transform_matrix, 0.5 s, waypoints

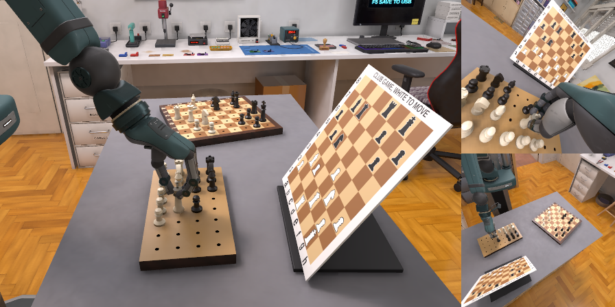R 572 -114 919, 0 0 -100, 97 -25 0, 7, tips 15 36 124, 24 59 125, 7 57 125. Camera 675 -660 1274, -1 89 -46, 100 1 0
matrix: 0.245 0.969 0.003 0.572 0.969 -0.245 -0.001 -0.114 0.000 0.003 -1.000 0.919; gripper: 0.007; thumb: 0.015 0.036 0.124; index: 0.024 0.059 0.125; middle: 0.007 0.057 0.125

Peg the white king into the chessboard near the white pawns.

matrix: 0.246 0.969 0.002 0.572 0.969 -0.246 -0.002 -0.114 -0.001 0.003 -1.000 0.931; gripper: 0.000; thumb: 0.015 0.040 0.123; index: 0.024 0.057 0.124; middle: 0.006 0.055 0.124
